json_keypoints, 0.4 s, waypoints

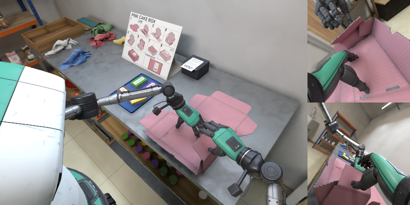R 492 -78 922, 12 66 -74, 13 73 67, 59, tips 15 11 124, 21 85 125, 4 86 125, -12 86 122, -28 88 110. L 545 33 814, 2 -3 -100, -10 99 -3, 96, tips 15 13 123, 21 -104 125, 3 -105 124, -13 -107 122, -28 -105 102. Base. Camera 136 -258 1510, 45 55 -71, 70 -70 -10
{"right": {"points": [477.3, -157.3, 1010.7, 486.7, -106.9, 895.2, 497.1, -49.0, 948.6], "thumb": [14.9, 10.9, 124.2], "index": [21.0, 85.2, 125.2], "middle": [4.1, 85.6, 125.1], "ring": [-12.4, 85.7, 121.7], "little": [-27.7, 88.1, 109.5]}, "left": {"points": [542.3, 36.5, 933.9, 539.0, 90.8, 812.2, 550.2, -24.6, 815.7], "thumb": [15.1, 13.3, 122.6], "index": [20.8, -104.4, 124.7], "middle": [3.3, -105.4, 124.1], "ring": [-12.6, -106.7, 121.9], "little": [-28.1, -104.5, 102.1]}, "base": [0.0, 0.0, 0.000]}

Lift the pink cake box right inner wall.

{"right": {"points": [483.8, -165.2, 1041.6, 492.0, -117.5, 923.8, 503.6, -55.1, 980.7], "thumb": [16.0, 5.4, 124.2], "index": [21.0, 85.3, 125.2], "middle": [4.1, 85.2, 125.1], "ring": [-12.4, 85.9, 121.7]}, "left": {"points": [543.4, 35.6, 915.0, 537.4, 93.8, 795.2, 548.5, -21.6, 794.7], "thumb": [15.4, 10.8, 122.8], "index": [20.8, -105.0, 124.5], "middle": [3.6, -105.9, 125.9], "little": [-28.3, -104.5, 102.3]}}
